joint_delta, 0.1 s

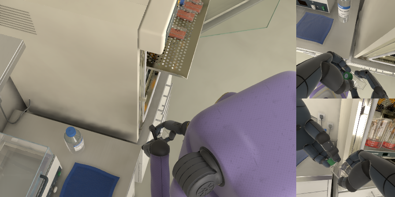R joints 18 1 -71 76 -17 -31 82, 329 161 996, 0 57 -82, 95 27 18, 19, tips 17 22 105, 26 56 107, 7 56 107. L joints -18 23 -18 124 11 -77 124, 308 198 1035, 34 -67 -66, -15 -73 67, 18, tips 17 -19 106, 26 -53 107, 7 -53 107. Torso joints 627. Camera -178 545 2505, 41 -25 -88, -47 -88 3

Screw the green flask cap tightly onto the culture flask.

R500499500499500500500485t502524492i500484493m500490497 L499500500501500500500483t501486497i500507497m500503498
